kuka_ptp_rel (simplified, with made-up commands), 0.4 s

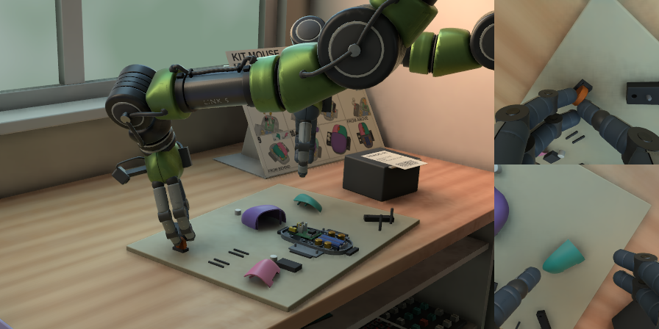R joints -18 20 72 39 -100 81, 532 -1 92, 0 0 -100, 52 -86 0, 71, tips 0 -44 146, 12 43 146, -12 43 147. L joints 18 26 54 33 -87 107, 550 322 39, -34 0 -94, 51 -84 -18, 0, tips 0 9 145, 12 -8 147, -12 -3 146. Torso joints 698. Base. Camera -137 1069 457, 58 -77 -29, -79 -61 3

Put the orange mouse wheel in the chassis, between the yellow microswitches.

R: PTP_REL {A1 0.00, A2 -0.05, A3 0.10, A4 0.01, A5 -0.03, A6 0.02}
R: GRIP(71.1)
L: PTP_REL {A1 -1.11, A2 -4.44, A3 13.78, A4 0.18, A5 -7.26, A6 5.97}
